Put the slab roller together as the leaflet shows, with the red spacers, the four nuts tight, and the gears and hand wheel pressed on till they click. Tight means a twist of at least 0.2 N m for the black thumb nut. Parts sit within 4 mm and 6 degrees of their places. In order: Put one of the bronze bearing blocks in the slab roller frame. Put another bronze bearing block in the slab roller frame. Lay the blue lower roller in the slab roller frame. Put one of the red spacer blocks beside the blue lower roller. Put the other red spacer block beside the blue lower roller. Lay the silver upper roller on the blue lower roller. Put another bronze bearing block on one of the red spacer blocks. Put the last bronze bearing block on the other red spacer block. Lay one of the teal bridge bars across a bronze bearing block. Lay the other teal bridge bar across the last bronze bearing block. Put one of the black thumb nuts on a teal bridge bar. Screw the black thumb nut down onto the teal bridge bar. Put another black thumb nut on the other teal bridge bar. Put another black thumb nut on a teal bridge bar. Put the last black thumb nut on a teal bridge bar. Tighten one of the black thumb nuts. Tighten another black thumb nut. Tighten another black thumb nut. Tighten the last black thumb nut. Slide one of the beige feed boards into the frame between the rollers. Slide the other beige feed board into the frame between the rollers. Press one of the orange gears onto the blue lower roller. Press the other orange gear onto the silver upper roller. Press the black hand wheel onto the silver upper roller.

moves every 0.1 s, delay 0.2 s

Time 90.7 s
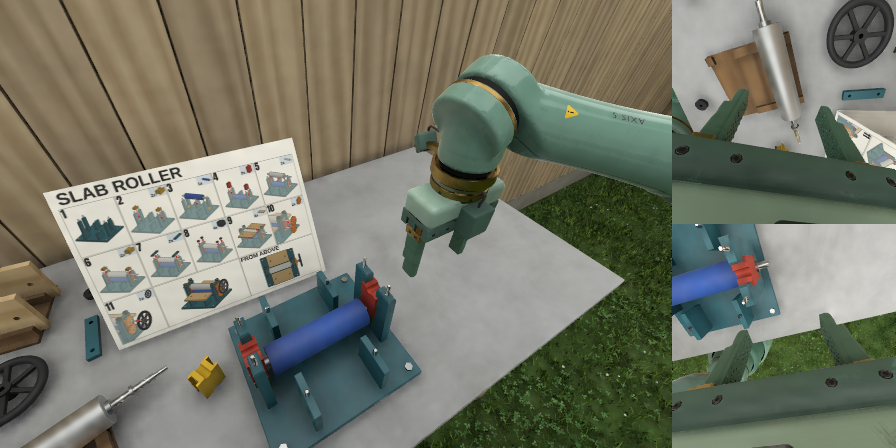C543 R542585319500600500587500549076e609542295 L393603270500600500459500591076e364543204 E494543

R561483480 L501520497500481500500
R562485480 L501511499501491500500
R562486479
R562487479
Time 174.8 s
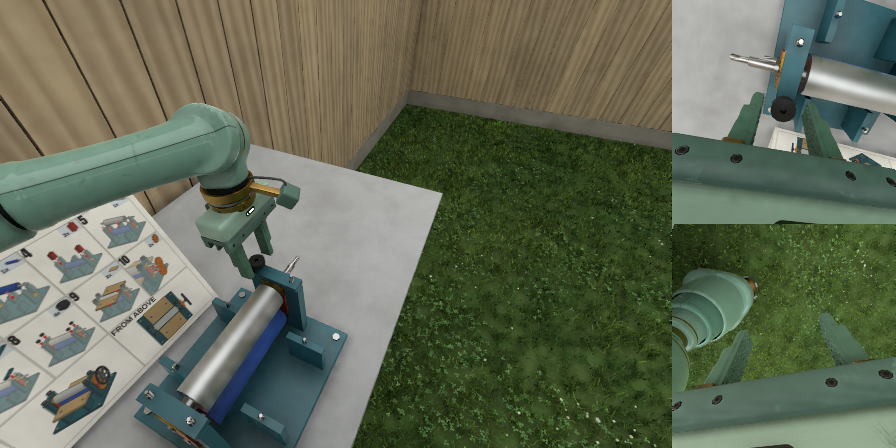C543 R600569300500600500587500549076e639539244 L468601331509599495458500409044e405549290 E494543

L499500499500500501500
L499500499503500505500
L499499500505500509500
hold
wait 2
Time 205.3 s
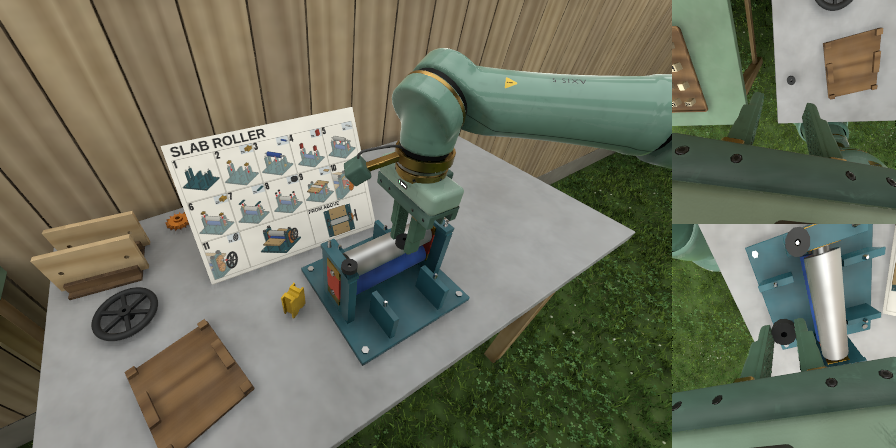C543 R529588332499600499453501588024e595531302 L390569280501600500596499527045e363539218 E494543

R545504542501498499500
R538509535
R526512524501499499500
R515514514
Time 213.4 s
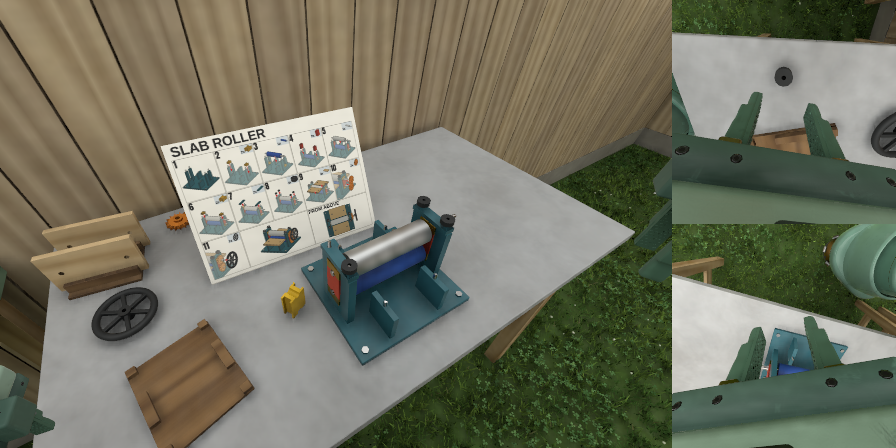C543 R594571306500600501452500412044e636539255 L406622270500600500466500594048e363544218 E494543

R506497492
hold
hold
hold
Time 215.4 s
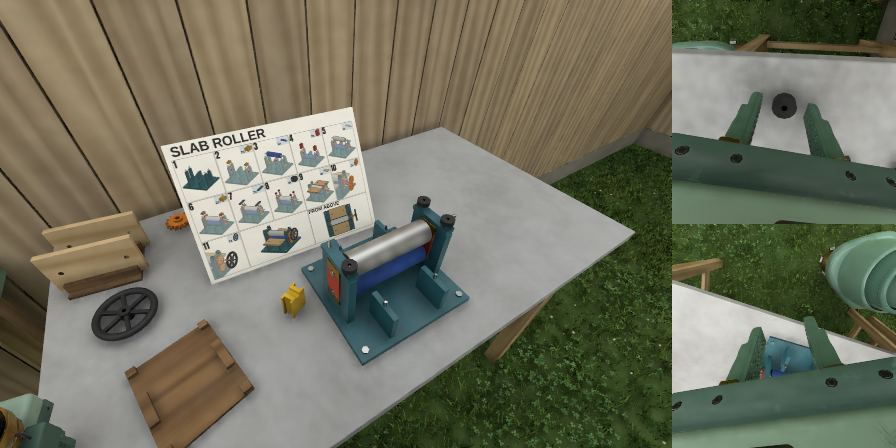C543 R599569301500600500455500411044e638538245 L404640268500600500467500594048e363548222 E494543

hold
L500500500500500500472
hold
hold
hold
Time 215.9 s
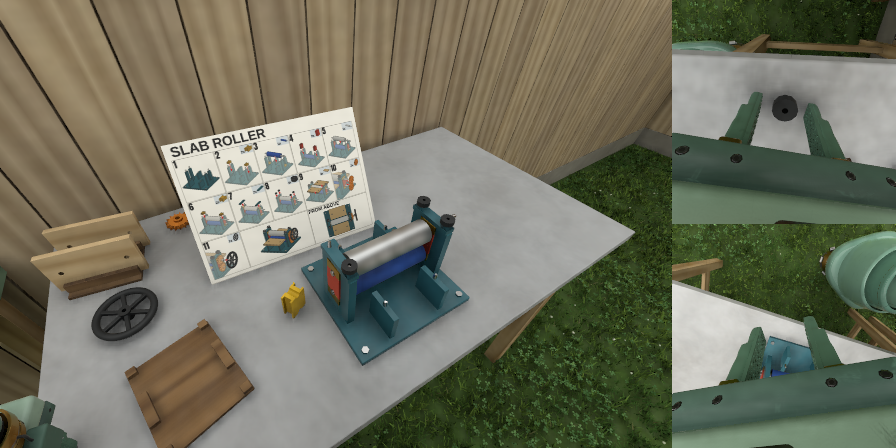C543 R599569301500600500455500411044e638538245 L404640268500600501467500594048e363548222 E494543

hold
L500499500500500500494
L500497500
L501488503
L504479510
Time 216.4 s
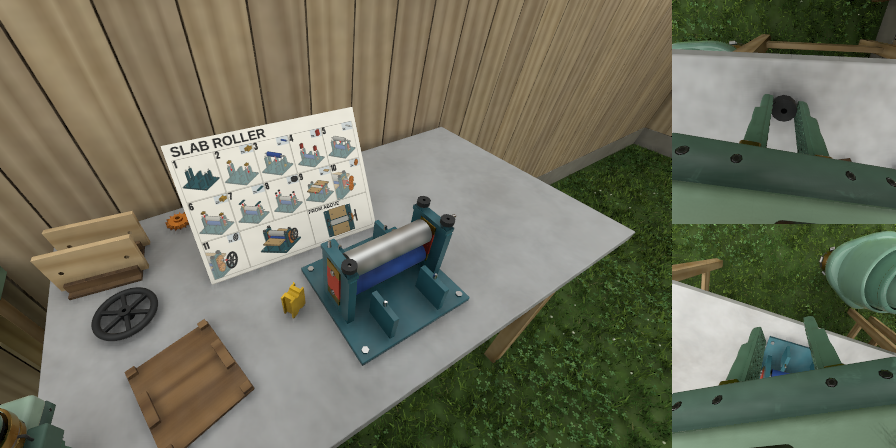C543 R599569301500600500455500411044e638538245 L404640268500600500467500594025e363548222 E494543

L513475528500498500500
L523476544500495500500
L532477552499492500500
L538477552500491500500
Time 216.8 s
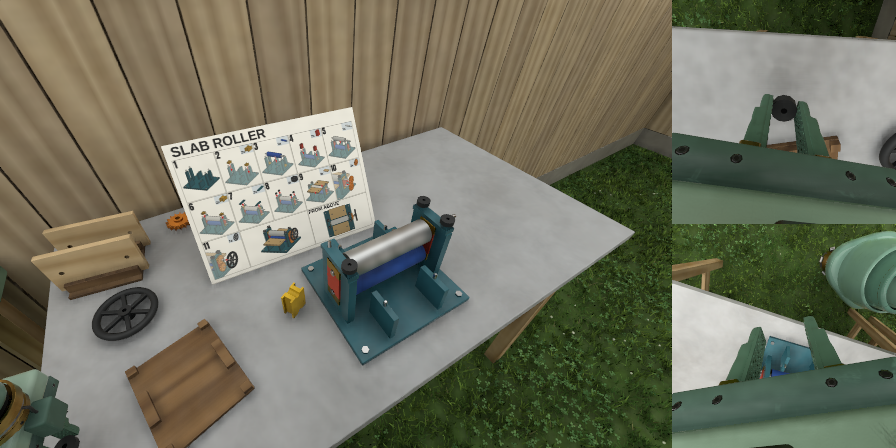C543 R599569301500600500455500411044e638538246 L408632276501600501465499594025e363547225 E494543

L542477550500490500500
L544477547500489500500e525499562
L546477546500489500500e529492560
L547477545501488500500e534491556
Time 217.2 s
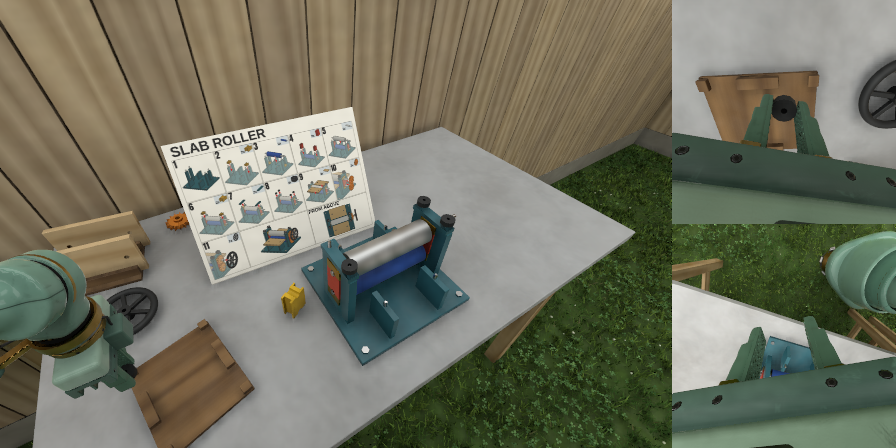C543 R599569301500600500455500411044e638538245 L426622300500600500450500587025e371552255 E494543

L548478544501487500500
L549478543501487499500
L549478541501488499500
L550478540500488499500
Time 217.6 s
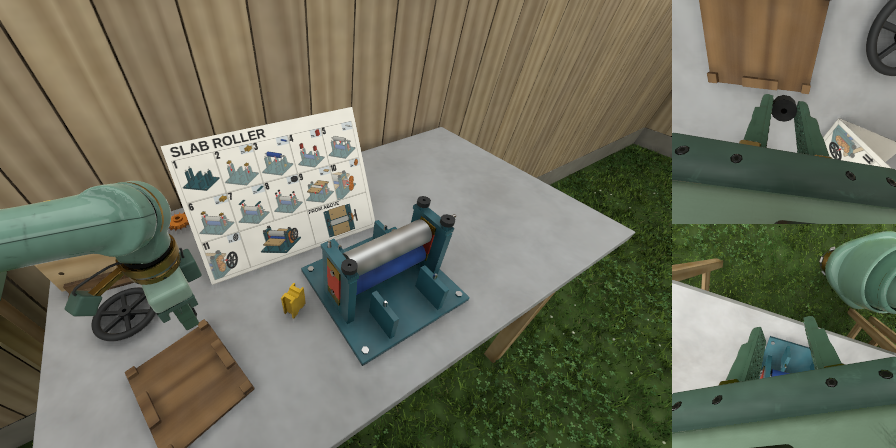C543 R599569301500600500455500411044e638538245 L443614316499600500437500578025e382549273 E494543

L551478540500488500500
L552479539501488500500
L553480537502488500500
L554480535501489499500
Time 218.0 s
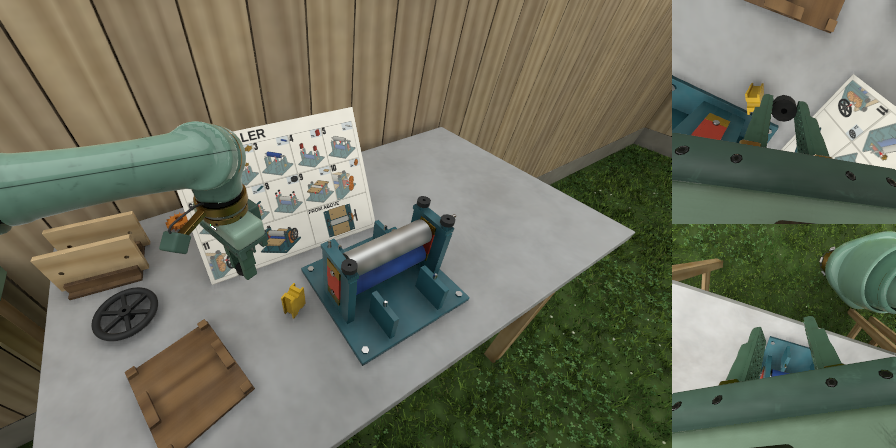C543 R599569301500600500455500411044e638538245 L464605333499600499425500566025e403543290 E494543

L556481531501491499500
L555484525501492500500
L545490512502494500500
L531495499502496500500
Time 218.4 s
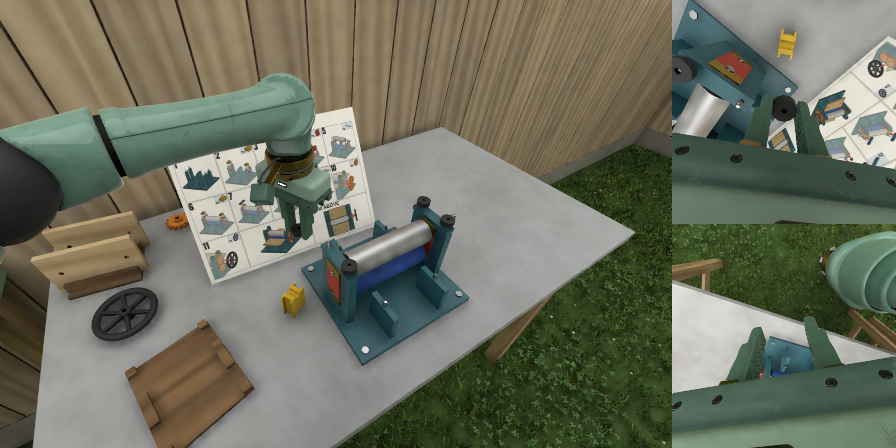C543 R599569301500600500455500411044e638538245 L487597347500600499416500554025e430538298 E494543

L515500491
L506503489
L501503492
hold
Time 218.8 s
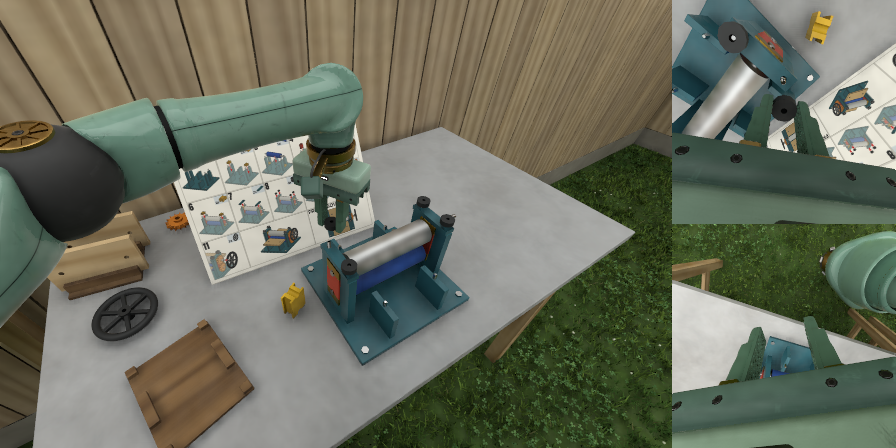C543 R599569301500600500455500411044e638538245 L498595347499600501413499549025e445537299 E494543

hold
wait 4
L499500499
hold
hold
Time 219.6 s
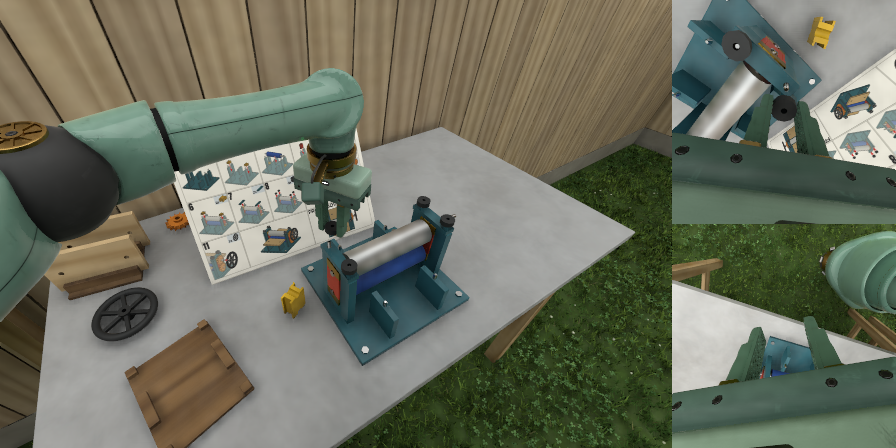C543 R599569301500600500455500411044e638538245 L498596346499600501413499549025e443537299 E494543

L500499500
L499500499
L497503495499500500500
L495507491
L497505492499500500500
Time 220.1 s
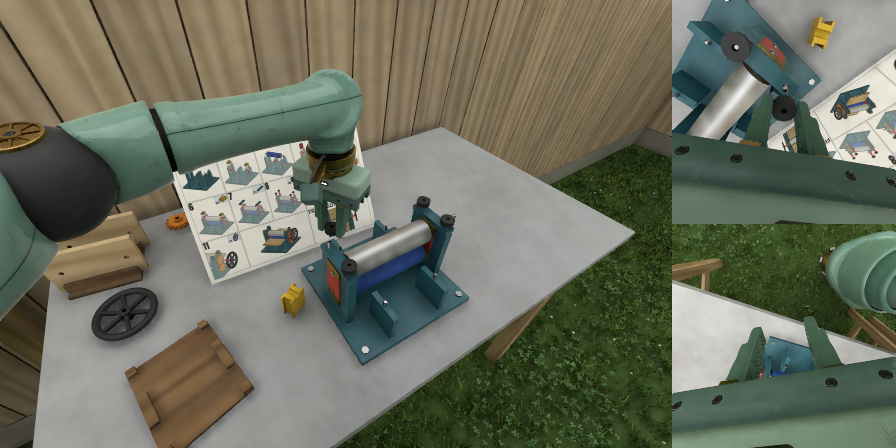C543 R599569301500600500455500411044e638538245 L498596345499600501413499549025e443537299 E494543

L498502497499500500500
L500499499
hold
hold
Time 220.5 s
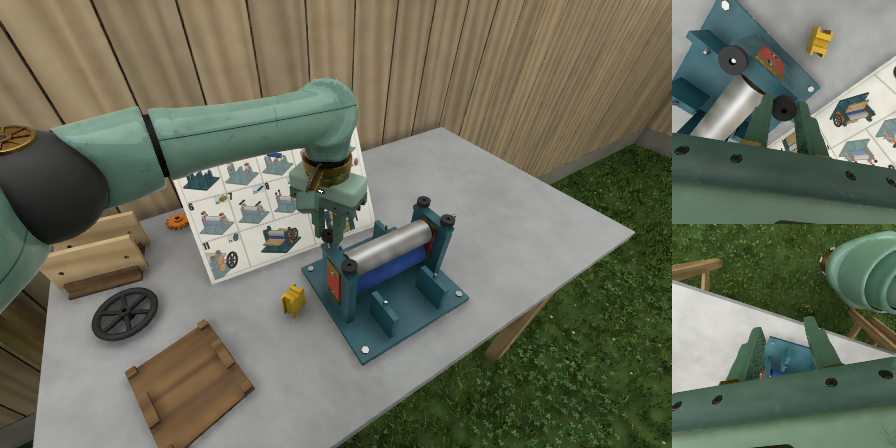C543 R599569301500600500455500411044e638538245 L497598343499600499413500549025e440538299 E494543

L500501500
L500503499500500501500
L500504499
L500504499
L500504500
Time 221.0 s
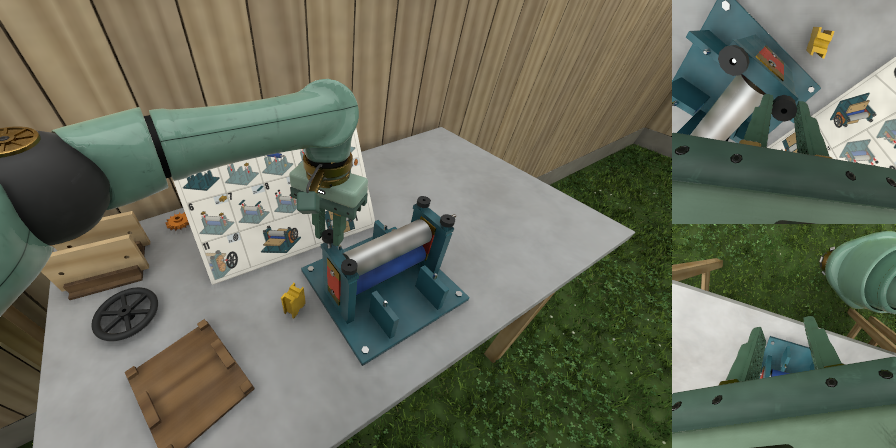C543 R599569301500600500455500411044e638538245 L497599343499600499413499549025e441539299 E494543

L500499499
hold
hold
hold
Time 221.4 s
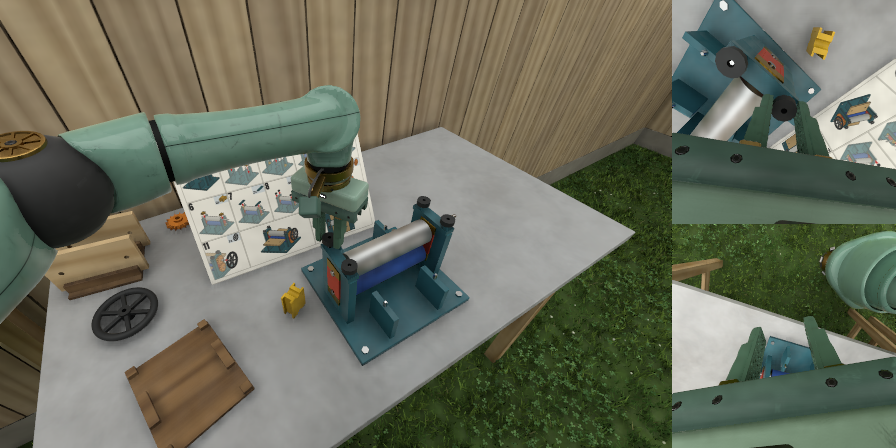C543 R599569301500600499455500411044e638538245 L497600343498600499413499549025e441539299 E494543

hold
L500500500
hold
L500499500
L500498499
L500499499
L499502500
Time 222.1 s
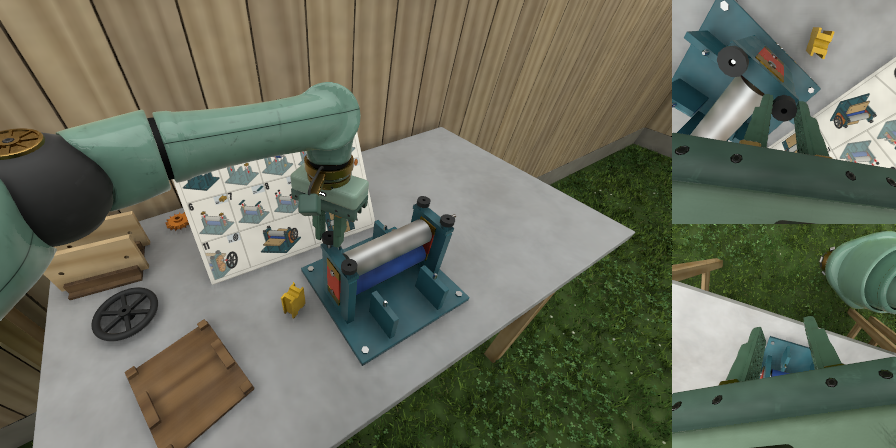C543 R599569301500600500455500411044e638538245 L497599343498600499413499549025e441539299 E494543

L499504500
L500506500
L500506500
L500505499
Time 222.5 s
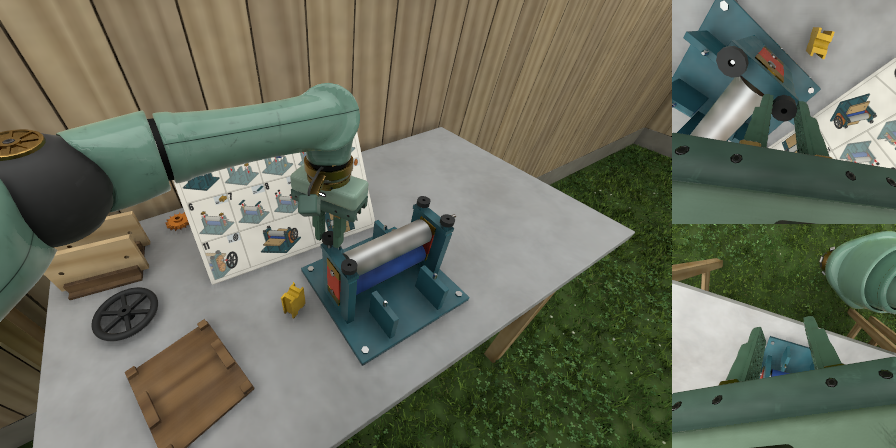C543 R599569301500600500455500411044e638538245 L497600343498600499413499549025e441539299 E494543

L500503499
L500499499
hold
hold
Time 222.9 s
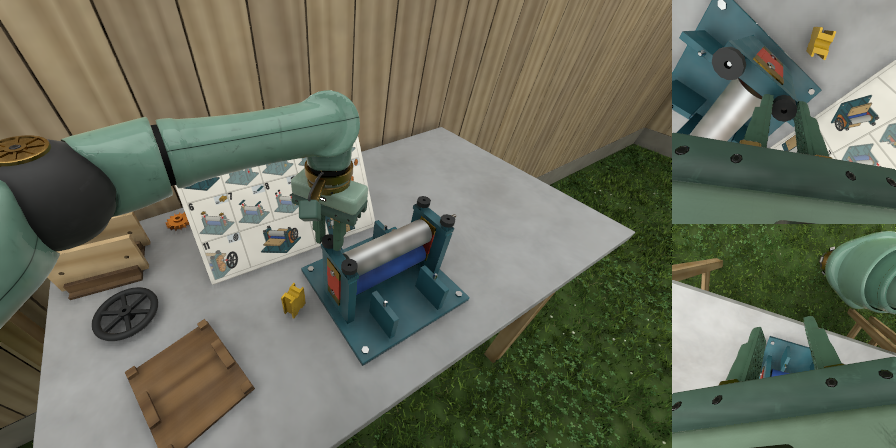C543 R599569301500600500455500411044e638538245 L497602343498600499413499549025e441540299 E494543

hold
hold
hold
L500500499500505500490
L500500499499525500500
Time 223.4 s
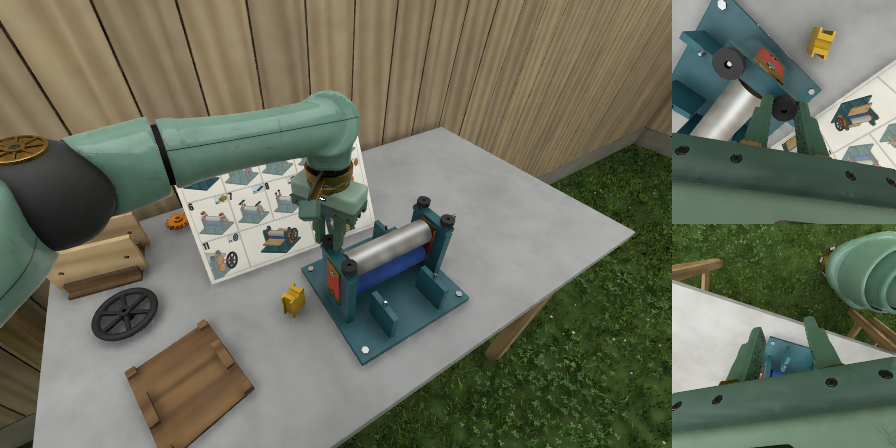C543 R599569301500600500455500411044e638538245 L497602343498600499413499549025e441540299 E494543

L500500499499545500500
L500501499499555499500
L500501499499557499500
L500500499499557499500
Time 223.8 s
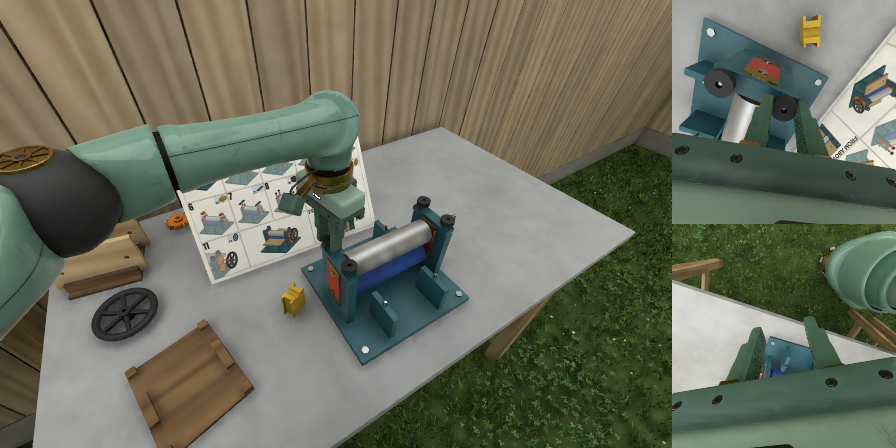C543 R599569301500600500455500411044e638538245 L497602343498600499450500587025e441544299 E494543

L500500499499557499500
L500500499498557500500
L500500499498556500500
L500500499498556500500
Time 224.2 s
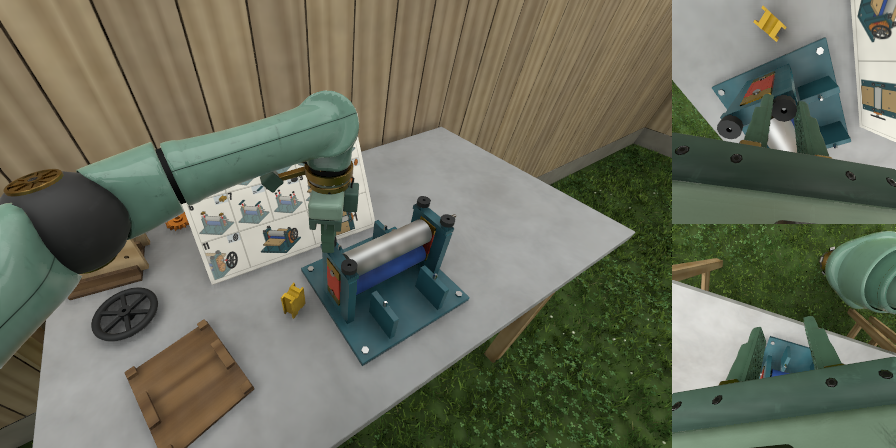C543 R599569301500600500455500411044e638538245 L497602343498600499530501595025e441549299 E494543

L500500499499557499500
L500500499499557499500
L500501499499557500500
L500501499499557500500
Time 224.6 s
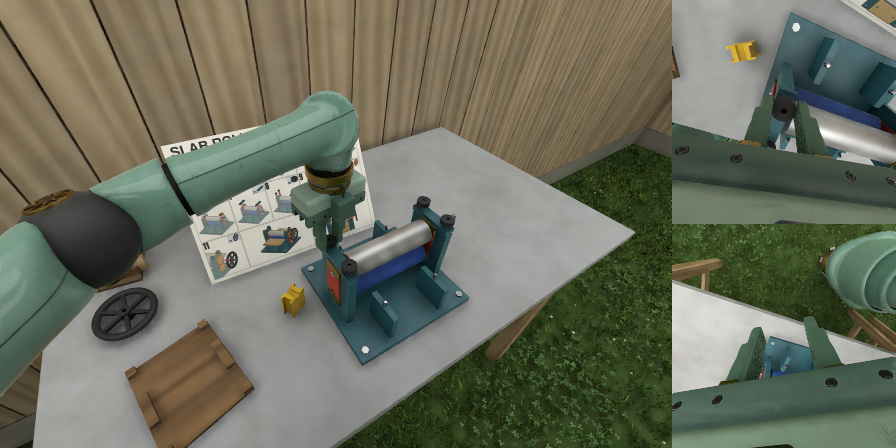C543 R599569301500600500455500411044e638538245 L497602343498600499590502544025e442554298 E494543

L500501499499557500500
L500501499499556500500
L500500499499556500500
L500500499499557500500
